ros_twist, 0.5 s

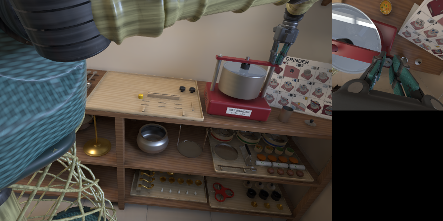R 995 -393 298, -1 0 -100, 54 -84 0, 20. Base. Camera -118 -574 581, 69 49 -54, 63 -77 10

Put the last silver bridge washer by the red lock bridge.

twist: {linear: {x: 0.001, y: 0.001, z: 0.022}, angular: {x: 0.00, y: 0.00, z: 0.00}}
gripper: {position: 0.032}
cmd_vel: {linear: {x: 0.000, y: 0.000}, angular: {z: 0.000}}
